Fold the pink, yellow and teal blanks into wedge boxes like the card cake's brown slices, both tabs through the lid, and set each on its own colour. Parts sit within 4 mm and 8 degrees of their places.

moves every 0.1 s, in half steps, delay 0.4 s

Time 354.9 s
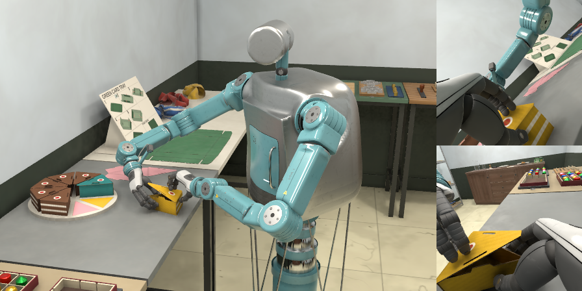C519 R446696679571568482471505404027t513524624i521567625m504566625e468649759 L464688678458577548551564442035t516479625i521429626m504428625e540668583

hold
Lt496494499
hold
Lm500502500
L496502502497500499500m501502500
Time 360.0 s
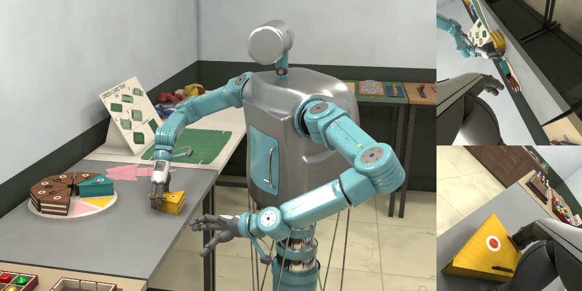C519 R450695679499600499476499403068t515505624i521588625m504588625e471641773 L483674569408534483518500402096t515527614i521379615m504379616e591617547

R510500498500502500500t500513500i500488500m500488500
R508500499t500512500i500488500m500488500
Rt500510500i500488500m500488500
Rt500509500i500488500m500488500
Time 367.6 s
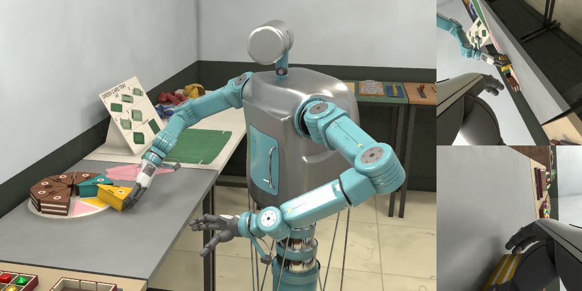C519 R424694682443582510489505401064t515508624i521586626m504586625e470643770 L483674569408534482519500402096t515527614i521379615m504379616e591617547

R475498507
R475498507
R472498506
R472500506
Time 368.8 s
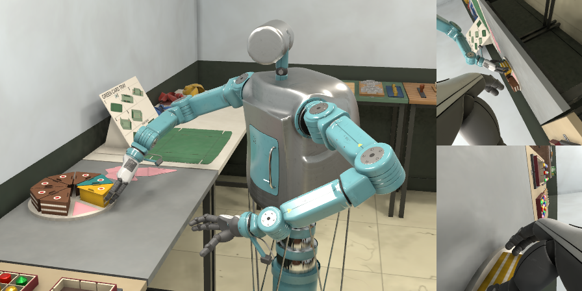C519 R408691686443582510489505401064t515508624i521586626m504586625e467639769 L483674569408534482519500402096t515527614i521379615m504379616e591617547

R520494496t500495500i500505500m500505500e500494504
R540482491t500489500i500510500m500511500
R552454488t500485500i500515500m500515500
R552428488t500485499i500512499m500516500
R547408488t500490499i500508499
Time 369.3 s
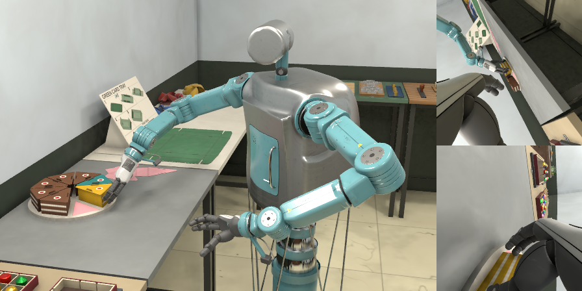C519 R407691686443582510489505401064t515508624i521586626m504586625e467639768 L483674569408534482519500402096t515527614i521379615m504379616e591617547

R544400490i500504499
R544398490
R542400491
R538410492
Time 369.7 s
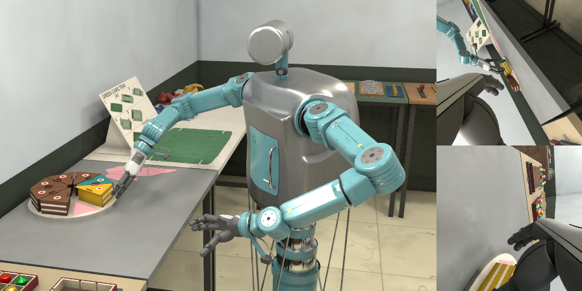C519 R417682684443582510489505401093t515493624i521602626m504601626e467636771 L483674569408534482519500402096t515527614i521379615m504379616e591617547

R532424493
R520454496
hold
hold
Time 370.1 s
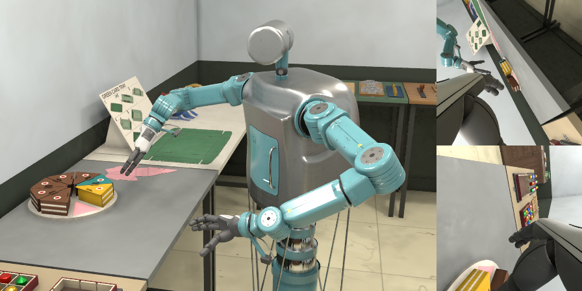C519 R426661682443582510489505401096t515488623i521605624m504606625e465629771 L483674569408534482519500402096t515527614i521379615m504379616e591617547

hold
hold
hold
R496500500498500501500
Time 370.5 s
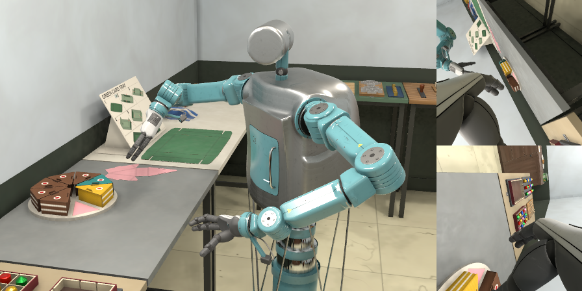C519 R431650681443582510489505401096t515488623i522606624m504606625e463625769 L483674569408534482519500402096t515527614i521379615m504379616e591617547

R490500498494500502500
R481498495488500507500
R470496496481500511500
R460492498474500516500
R453488503472500521500
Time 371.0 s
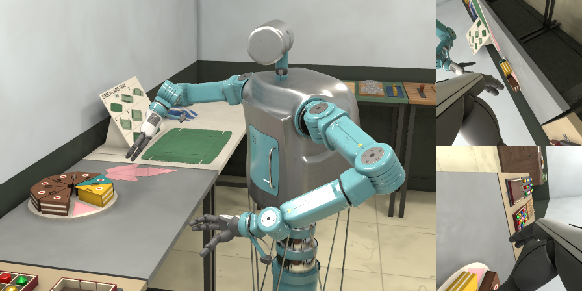C519 R431650681443582510489504401096t515488623i522606624m504606625e463625770 L483674569408534482519500402096t515527614i521379615m504379616e591617547

R454486509470496526500
R454484515472492530500
R462482523475490533500
R473482527478484536500
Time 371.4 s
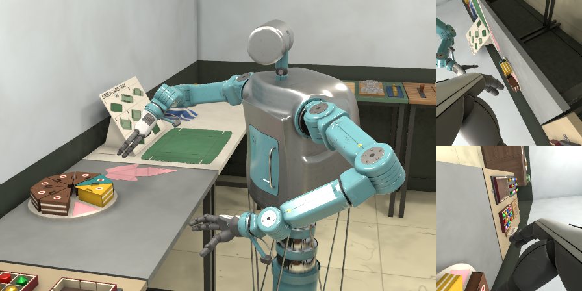C519 R424649679437578499489490401096t515488623i522606624m504606625e466627773 L483674569408534482519500402096t515527614i521379615m504379616e591617547

R485490535486480539500
R497506549500476539500
R514522557511474536500
R527534558521470532500
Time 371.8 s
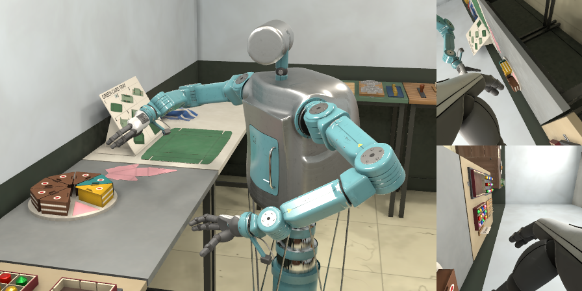C519 R414645682422559479500467406096t515488623i521606624m504606625e473628782 L483674569408534482519500402096t515527614i521379615m504379616e591617547

R540540552526466526500
R545542544527466521500
R546540535523468514500
R541534528521472508500
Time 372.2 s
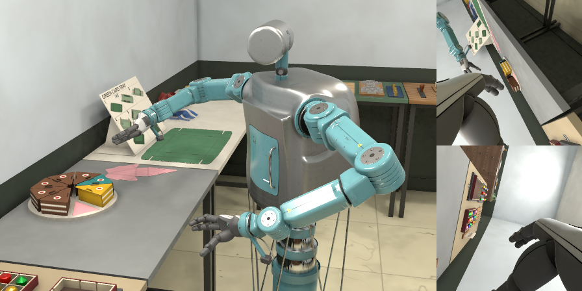C519 R414646692414537465526472408096t515488623i521606624m504606625e483625792 L483674569408534482519500402096t515527614i521379615m504379616e591617547

R531524521515480504500
R518514512510488502500
R509506505
hold
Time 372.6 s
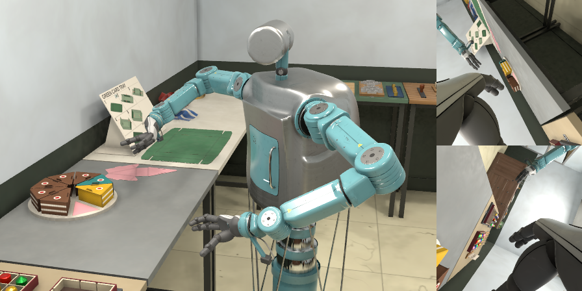C519 R423654701420532450551494414096t515488623i521606624m504606625e490616798 L483674569408534482519500402096t515527614i521379615m504379616e591617547

hold
hold
L499498498
L495494493500496500500
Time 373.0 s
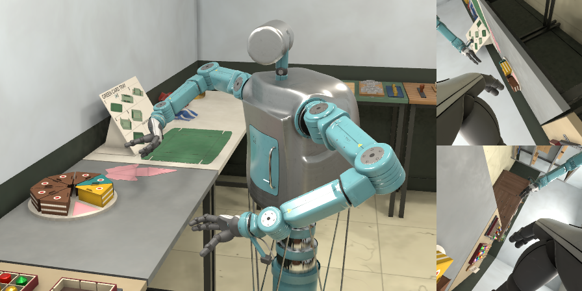C519 R427657703423534446557500418096t515488623i521606624m504606625e492613799 L483674569408534482519500402096t515527614i521379615m504379616e591617547

L488488483499488498500
L483480470500478496500
L481472460501470493500
L485468456502466488500
L494470455503466481500
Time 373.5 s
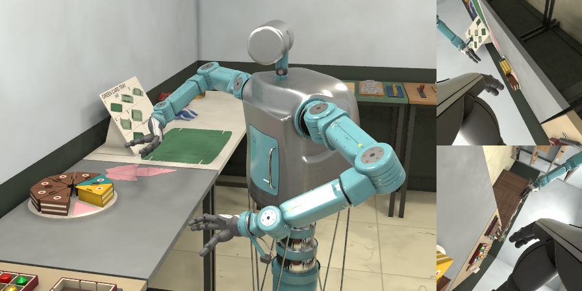C519 R427657703423534446557500418096t515488623i521606624m504606625e492612799 L483674568408535480521500402096t515527614i521379615m504379616e591617547

L500476461507466475500
L508484473514468468500
L516494491521472458500
L521504513531476452500
